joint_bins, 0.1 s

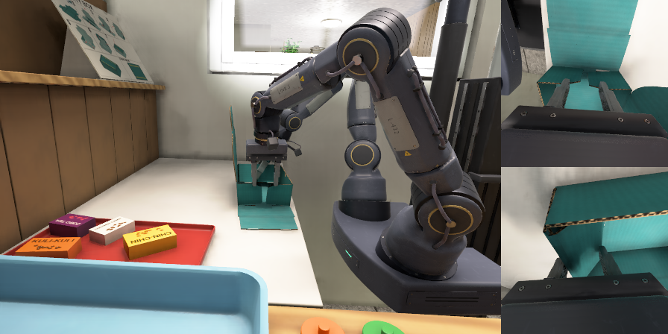R joints 25 2 16 130 -39 20 20, 411 -276 45, 49 2 -87, -1 100 2, 49. L joints -21 38 25 93 -25 63 -33, 396 -64 80, -3 -15 -99, 100 1 -3, 51. Torso joints 399. Base. Camera 462 725 323, -3 -97 -25, -100 2 3

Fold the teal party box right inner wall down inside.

121 131 120 132 87 120 167 107 128 128 128 128 128 128 128 123 128 128 128 128
